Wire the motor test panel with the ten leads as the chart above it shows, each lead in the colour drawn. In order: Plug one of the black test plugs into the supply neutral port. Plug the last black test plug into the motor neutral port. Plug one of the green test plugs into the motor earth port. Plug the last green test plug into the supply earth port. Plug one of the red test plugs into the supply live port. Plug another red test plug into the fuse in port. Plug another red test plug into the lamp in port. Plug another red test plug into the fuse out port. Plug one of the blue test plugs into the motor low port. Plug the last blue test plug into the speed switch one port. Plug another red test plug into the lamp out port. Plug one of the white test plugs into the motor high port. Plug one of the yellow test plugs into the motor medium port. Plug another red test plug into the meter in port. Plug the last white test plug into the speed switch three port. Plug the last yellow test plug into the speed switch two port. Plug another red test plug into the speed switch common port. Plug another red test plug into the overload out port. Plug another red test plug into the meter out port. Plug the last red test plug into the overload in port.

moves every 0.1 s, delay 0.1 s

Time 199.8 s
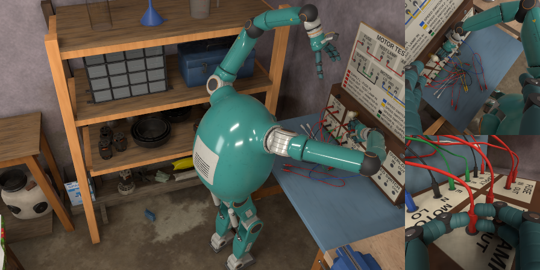C542 R694799594495556583478419554004t500488629i512509630m488510631e660747484 L631688567548585478440513421126t500575645i512426647m488426647e561675630

hold
R502499500i500487493m500486492
R501499499t500513492i500490494m500489493
Rt500504497i500498498m500497497
R500499498t500495501i500506500m500505499
R496495492t500493501i500508500m500507499
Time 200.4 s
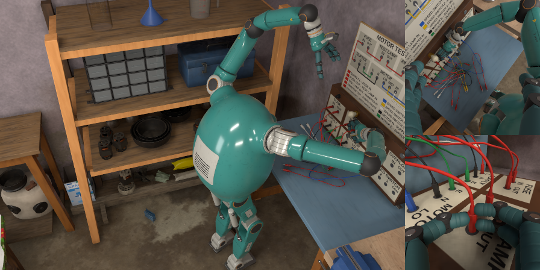C542 R694799594496556583478419554005t500488629i512510630m488511631e660747484 L631688567548585478440513421126t500575645i512426647m488426647e561674630

R490491484t500492501i500508500m500508500
R479487478t500496500i500504501m500504501e485482477
R469483476t500499500
R462482479
R458483483
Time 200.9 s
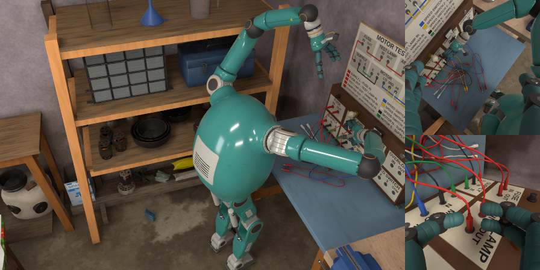C542 R684792584496556583478419554020t500481630i512518631m488518631e654740474 L631688567548585478440513421126t500575645i512426647m488426647e561675630

R462486488
R470489491
R484494495
hold
hold
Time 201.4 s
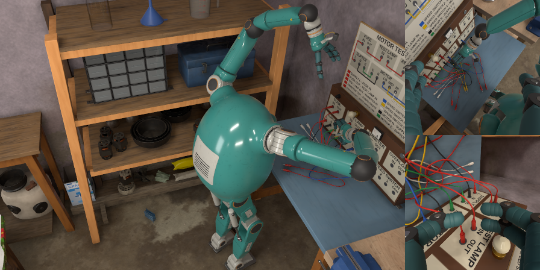C542 R669786579496556583478419554019t500481630i512518631m488518631e644732465 L631688567548585478440513421126t500575645i512426647m488426647e561675630

hold
B501500500
B506500500
R500500500 B512500501
B513500501
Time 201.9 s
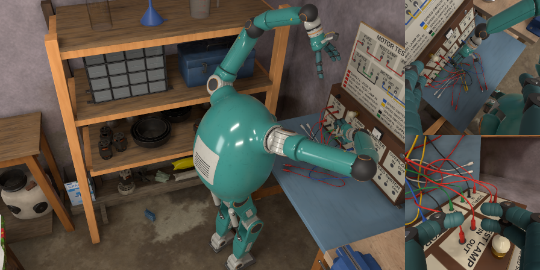C542 R670786580496556583478419554019t500481630i512518631m488518631e645732465 L632688567548585478440513421126t500575645i512426647m488426647e562675631

hold
hold
hold
hold
hold
